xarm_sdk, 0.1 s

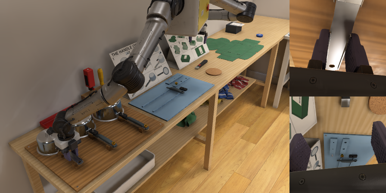R 29 -465 182, 1 14 -99, -100 6 0, 94. L 321 694 40, -1 0 -100, -34 -94 0, 27. Base. Camera -350 1415 865, 34 -79 -51, -93 -37 -4
right.set_servo_cartesian([28.7, -464.6, 182.4, -179.9, 7.9, -93.3])
right.set_gripper_position(850)
left.set_servo_cartesian([321.4, 694.3, 40.2, 179.8, 0.3, -20.1])
left.set_gripper_position(248)
base.move(0.0, 0.0, 0.0)

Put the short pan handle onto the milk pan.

right.set_servo_cartesian([28.8, -464.4, 182.3, -179.9, 7.9, -93.3])
left.set_servo_cartesian([321.4, 694.3, 35.2, 179.9, 0.3, -20.1])
left.set_gripper_position(3)
